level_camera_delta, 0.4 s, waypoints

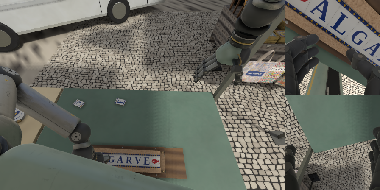R 285 355 346, 0 100 0, -97 0 24, 126, tips 0 -75 145, 23 74 147, 0 74 147, -23 74 147. L -221 734 103, -2 100 -2, 87 3 49, 47, tips 0 33 145, 23 -32 147, 0 -32 147, -23 -32 147. Base. Head 14 53. Camera 809, 0 80 60, 100 0 0

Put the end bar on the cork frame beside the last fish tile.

R500500500 L357501488499469500501t500500500i500500500m500500500r500500500 B500500500 E499500
